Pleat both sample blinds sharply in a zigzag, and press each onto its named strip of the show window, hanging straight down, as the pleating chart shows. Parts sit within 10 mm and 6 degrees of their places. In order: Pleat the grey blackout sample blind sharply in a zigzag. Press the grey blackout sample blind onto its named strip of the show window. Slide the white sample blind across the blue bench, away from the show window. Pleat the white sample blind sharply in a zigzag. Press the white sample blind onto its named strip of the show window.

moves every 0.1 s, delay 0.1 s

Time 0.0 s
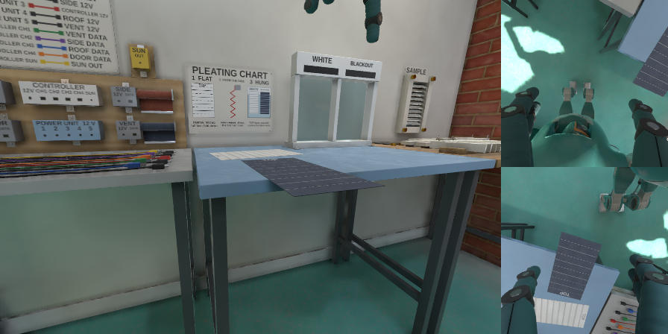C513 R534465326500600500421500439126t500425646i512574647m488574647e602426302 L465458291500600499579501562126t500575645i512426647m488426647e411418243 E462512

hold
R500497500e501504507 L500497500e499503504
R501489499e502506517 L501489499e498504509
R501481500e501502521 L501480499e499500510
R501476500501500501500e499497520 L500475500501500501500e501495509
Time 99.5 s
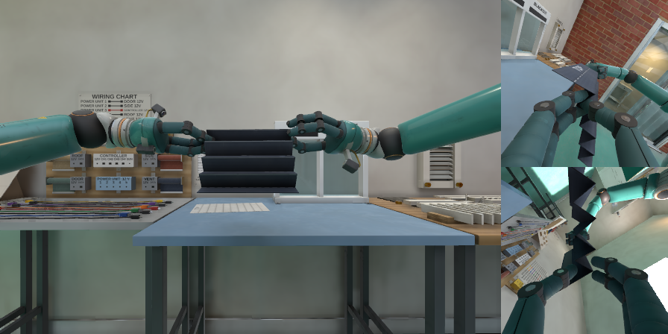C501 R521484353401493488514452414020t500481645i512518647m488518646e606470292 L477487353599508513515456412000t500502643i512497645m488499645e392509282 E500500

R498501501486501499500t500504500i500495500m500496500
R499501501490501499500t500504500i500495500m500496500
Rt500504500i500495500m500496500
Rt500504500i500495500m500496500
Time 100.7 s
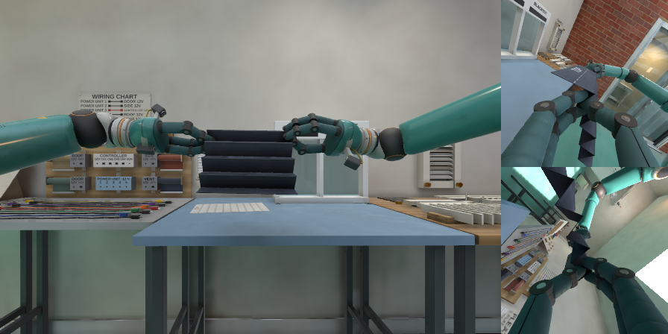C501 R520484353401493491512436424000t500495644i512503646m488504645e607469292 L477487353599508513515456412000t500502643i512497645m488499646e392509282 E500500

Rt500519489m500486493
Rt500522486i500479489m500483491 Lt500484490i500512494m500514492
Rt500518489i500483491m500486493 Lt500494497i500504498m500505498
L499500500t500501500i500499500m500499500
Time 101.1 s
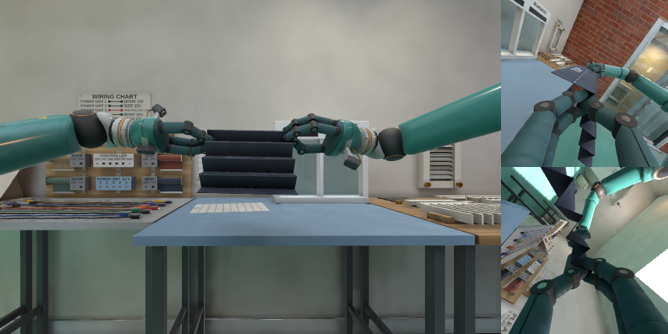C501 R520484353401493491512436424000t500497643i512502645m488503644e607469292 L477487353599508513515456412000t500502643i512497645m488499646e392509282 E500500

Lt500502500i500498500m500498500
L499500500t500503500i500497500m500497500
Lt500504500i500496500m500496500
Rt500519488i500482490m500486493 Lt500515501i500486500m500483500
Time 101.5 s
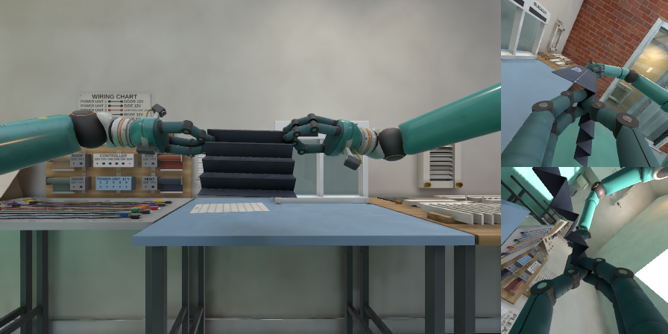C501 R520484353401493491512436424000t500497643i512502645m488503644e607469292 L477487353599508513515456411000t500505643i512494646m488497646e392509282 E500500

Lt500524501i500478500m500475500
Rt500518489i500483491m500487493 Lt500523501i500478500m500474499
Lt500510501i500490501m500488500
Lt500500501i500499501m500499501
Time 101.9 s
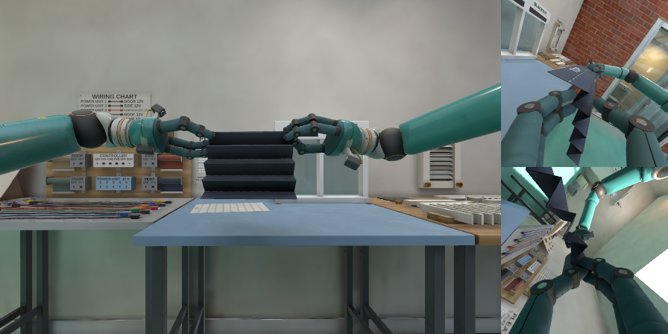C501 R520484353401493491512436424000t500497643i512502645m488503644e607469292 L477487353599508513515456412037t500528645i512473646m488473645e392509282 E500500

Li500504501m500504501
hold
L499500500i500502500
L497500500
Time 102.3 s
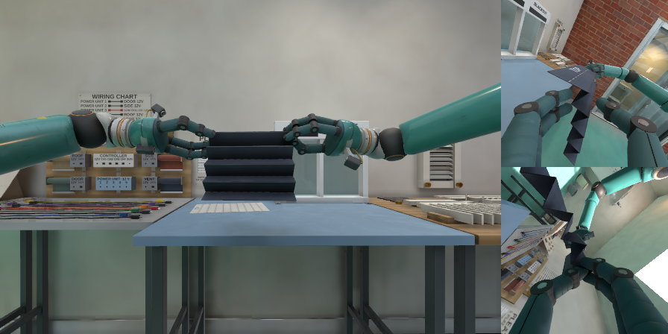C501 R520484353401493491511436424000t500497643i512502645m488503644e607469292 L477487353599508513515456412033t500525646i512476647m488475646e392509282 E500500

L492500500
L488500501499500500500
L486499503494501499500
L486497505487502497500
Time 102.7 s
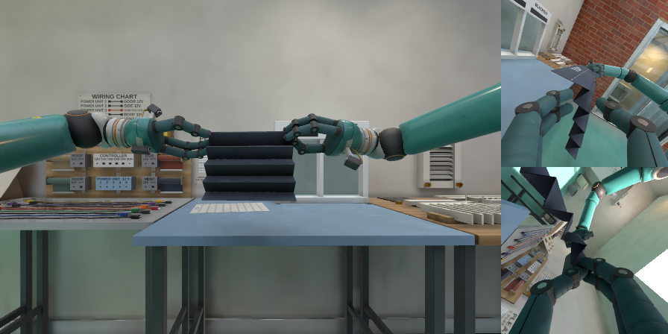C501 R520484353401493491511436424000t500497643i512502645m488503644e607469292 L473487354599508512515454412032t500525646i512476647m488476646e391508281 E500500

L490494509478504496500
L495492513472505495500
L497491514469505494500
L496492514469505494500
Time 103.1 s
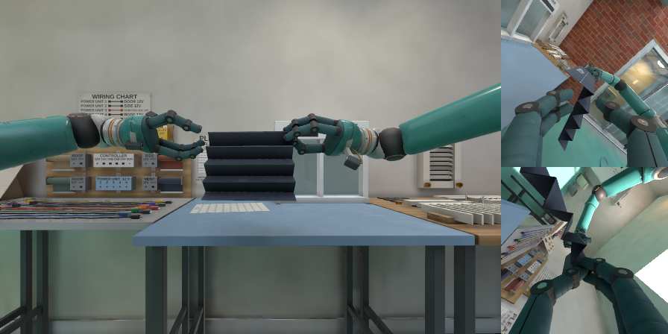C501 R520484353401493491511436424000t500497643i512502645m488503644e607469292 L469484358600504504506427432032t500525646i512476647m488476646e395503287 E500500

L497494511475504495500
L499496507483503497500
L499497503491501498500
hold
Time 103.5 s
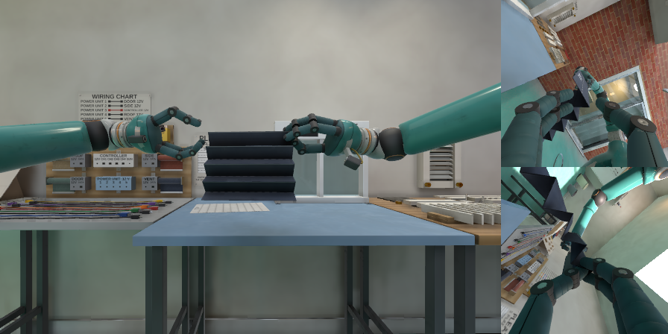C501 R520484353401493491511436424000t500497643i512502645m488503644e607469292 L468482362600498499498408460032t500525646i512476647m488476646e398500291 E500500

hold
hold
hold
Rt500518490i500482490m500487494 L504503505488503493500t500495500i500505500m500504500
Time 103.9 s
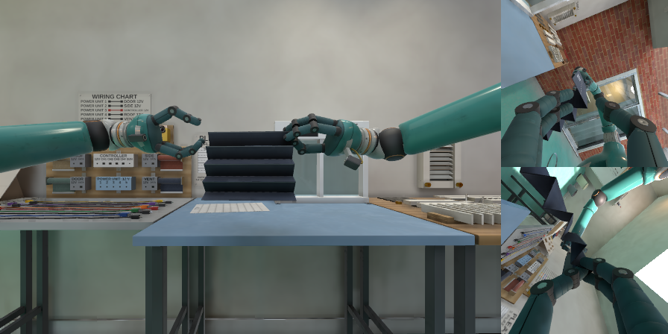C501 R520484353401493491512436424000t500497643i512502645m488503644e607469292 L468482362600498499498408461032t500525646i512476647m488476646e398500291 E500500

L509505509475505486500
L512507512468506482500t500495500i500505500m500504500
L512506512468506482500t500495500i500505500m500504500
L513504507479504488500t500495500i500505500m500504500
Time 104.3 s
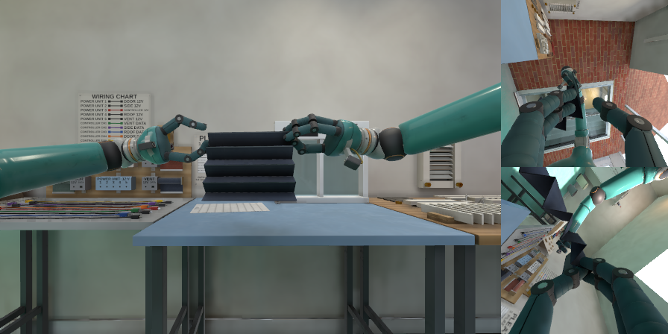C501 R520484353401493491511436424000t500497643i512502645m488503645e607469292 L472483366596473497473404503022t500519646i512481647m488480646e408506294 E500500

L514501501t500495500i500505500m500504500
L511500499t500495500i500506500m500504500
L506500500500500500500t500495500i500506500m500504500
L503500500t500495500i500506500m500504500
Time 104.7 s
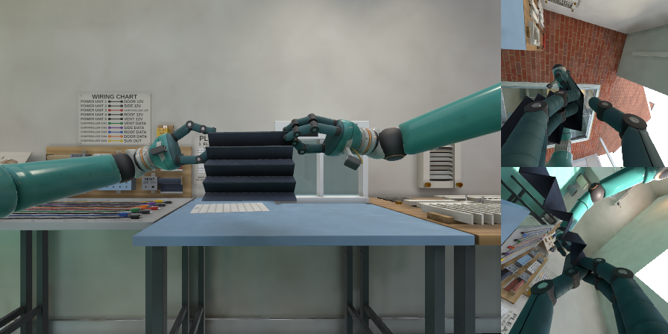C501 R520484353401493491512436424000t500497643i512502645m488503645e607469292 L477484367595469498470405510010t500513646i512488647m488485646e411508294 E500500

L501500500t500495500i500506500m500504500
Lt500495500i500506500m500505500
Lt500495500i500505500
Lt500499500i500501499m500505500
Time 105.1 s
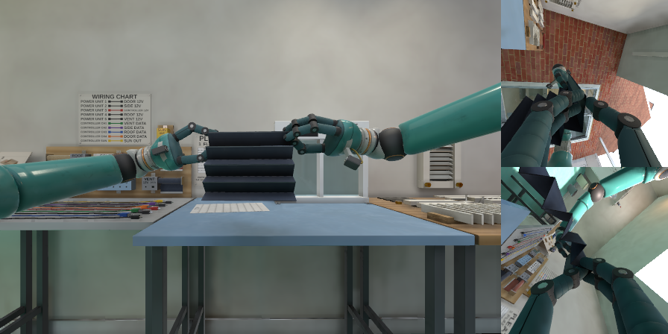C501 R520484353401493491512436424000t500497643i512502645m488503645e607469292 L477484367595469498470405510000t500508646i512493648m488489646e411508294 E500500

R500500499 L500500500501500500500t500500499m500505500
R500500498 L500499498507500500500t500498499i500503499m500501500
R500500497502499500500 L500497496516499500500t500485493i500513495m500508496
R500499495504498500500 L499494493528499499500t500473484i500522489m500516491
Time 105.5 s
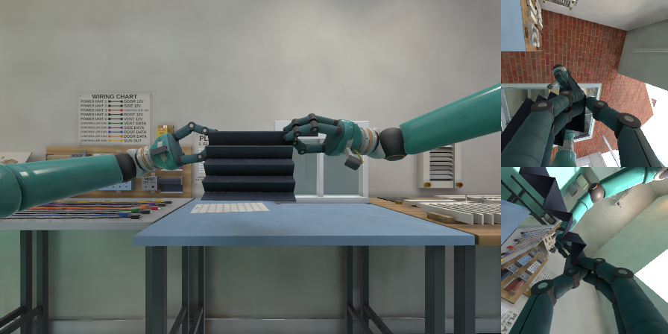C501 R520484353401493490512437423000t500497643i512501645m488503645e607469292 L477483366595470495470405498000t500508646i512493647m488492647e412507295 E500500

R499499493505498500500 L499491490539499499500t500466476i500529483m500524485
R499499491506498500500 L499490486548498499500t500468477m500524486
R500499490507498500500t500522486i500480488m500483491 L499490483553498499500m500523487
R500499490506498499500t500524483i500477486m500481489 L499492482551499499500
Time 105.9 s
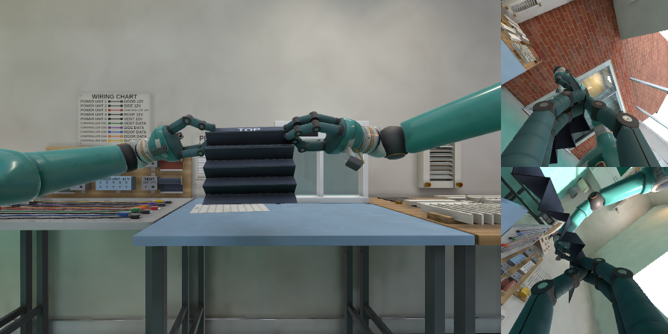C501 R520484349401494486515444418000t500497643i512501645m488503645e608469291 L477479360595478479469427439000t500506645i512494646m488493645e415502299 E500500

R500499492505499499500t500527481i500475484m500479487 L499493484545499499500i500527484
R499499494504499500500 L501495488534500498500
R499500496503499500500m500479488 L504498492522500499500
R500500498t500524484i500477486m500481490 L509499495511500500500
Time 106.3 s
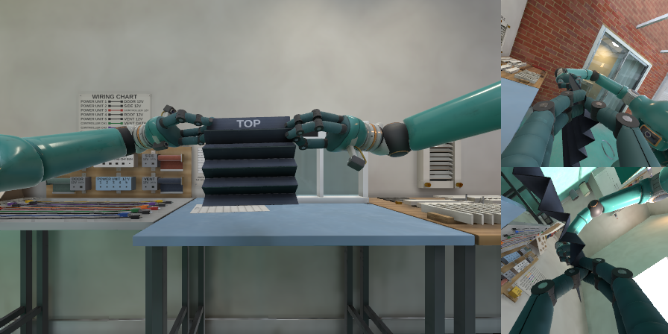C501 R520484346401496485516450415000t500498643i512501645m488503645e610468290 L477478354595490471470468410000t500506645i512494646m488493645e414500299 E500500

Rt500524483i500476485m500480489 L513500498
Rt500525482i500475484m500479488 L513500499
L512501499498501500500
Rt500524483 L510502499495501500500e501502500
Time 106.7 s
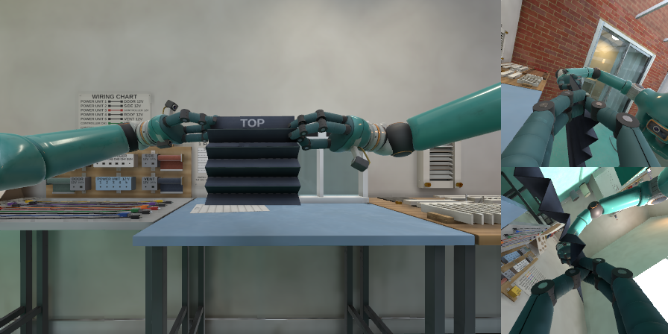C501 R521484346401496485515450415000t500499642i512501645m488503644e610468289 L479477354595491472470471409000t500506645i512495646m488493645e415500299 E500500

Re496496503 L508502499491501500500
L508502499489501500500
R492498500501499500500 L507502499490502500500
R492500500506499500500 L504502498498502500500
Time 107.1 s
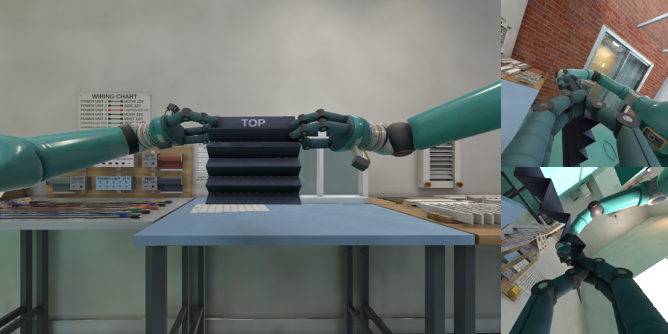C501 R522484346401496484516450415000t500499642i512501645m488503644e610467289 L479477355595487473470460413000t500506645i512495646m488493645e414501299 E500500

R493500501513500500500 L501500497509501500500
R494501502519500500500 L497499496518500500500
R495501502523500500500 L495499496522501500500
R496502502519500500500 L495499497518501500500
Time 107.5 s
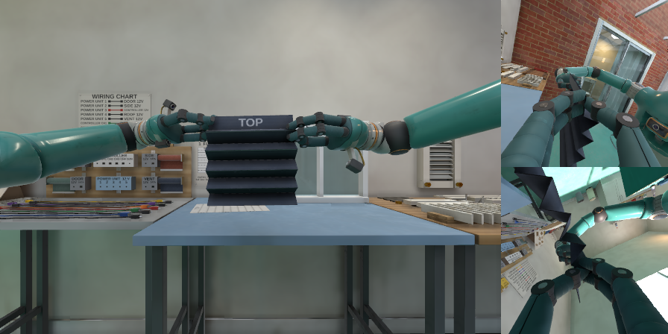C501 R520485346401500483516474405000t500498642i512501645m488503644e609468290 L477477354595494470470481407000t500506645i512495646m488493645e413499299 E500500

R499502501513501500500t500522486i500477485m500481489 L497499498512501500500
R500501501507501500500t500517490i500481488m500485492 L498500499506500500500
Rt500516491i500482489m500486493 L499500499
hold
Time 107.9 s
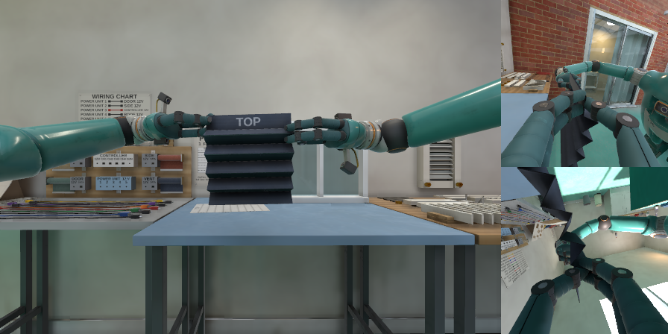C501 R520485347401502484516486402000t500498643i512501645m488503645e609469290 L476477353595497470470491405000t500506645i512495646m488493645e413498299 E500500

hold
L500500500500501500500
hold
hold
